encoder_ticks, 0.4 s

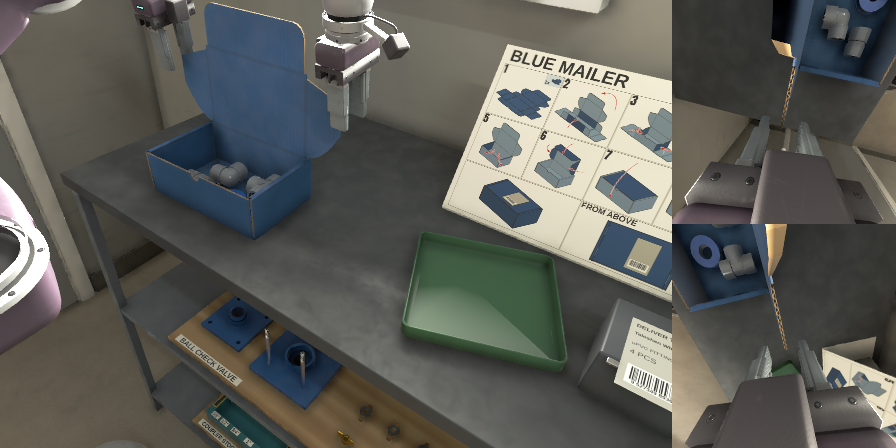R joints -1 47 4 74 0 49 -90, 591 -183 192, 11 0 -99, 99 1 11, 40. L joints 2 46 1 80 -1 46 -89, 577 210 192, 11 2 -99, -99 -4 -11, 40. Torso joints 796. Base. Camera 27 -558 505, 65 45 -62, 59 -80 4
2040,2584,2090,2887,2045,2608,1028,40,2071,2572,2060,2961,2038,2576,1035,40,796,0,0,2048

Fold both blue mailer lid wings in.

2007,2553,2107,2927,2040,2583,1064,18,2037,2543,2075,3001,2032,2551,1073,18,796,0,0,2048
